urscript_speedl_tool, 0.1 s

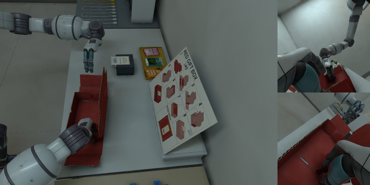R -155 929 462, 24 97 2, -6 -1 100, 0, tips 21 47 154, 30 65 153, 6 65 155. L -203 803 804, 1 75 -67, -2 67 75, 51, tips 21 -22 153, 30 -94 155, 5 -94 154. Base. Camera 953, 6 77 63, 100 -8 0

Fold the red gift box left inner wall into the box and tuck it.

speedl(in_tool([0.000, 0.000, 0.000, 0.00, 0.00, 0.00]), a=5) # right
rq_move(255) # right
set_thumb([0.000, 0.000, 0.000]) # right
set_index([0.000, 0.000, 0.000]) # right
set_middle([0.000, 0.000, 0.000]) # right
speedl(in_tool([0.001, 0.211, 0.006, -0.23, -0.05, 0.03]), a=5) # left
rq_move(144) # left
set_thumb([0.000, 0.000, 0.000]) # left
set_index([0.000, 0.000, 0.000]) # left
set_middle([0.000, 0.000, 0.000]) # left
set_base([0.000, 0.000, 0.00])
